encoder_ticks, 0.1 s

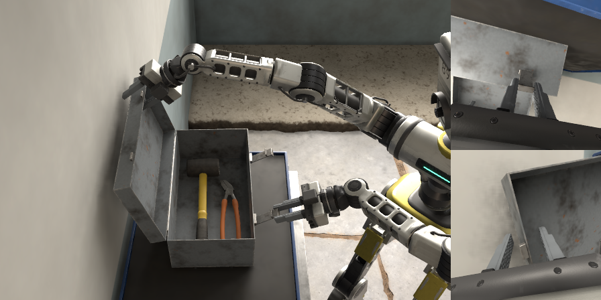R joints 135 20 123 40 37 46 79, 562 -661 325, 58 -53 -61, -45 42 -79, 46. L joints 99 -7 -100 98 -154 58 -89, 438 -241 116, 68 -63 -38, 68 73 0, 26. Torso joints 417. Camera 1063 228 1163, -47 -51 -72, -72 69 -1
3581,2271,3444,2500,2472,2576,2947,46,3179,1974,905,3163,301,2703,1038,26,417

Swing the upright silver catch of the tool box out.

3582,2270,3444,2502,2472,2576,2946,46,3174,1971,901,3170,289,2717,1049,22,417
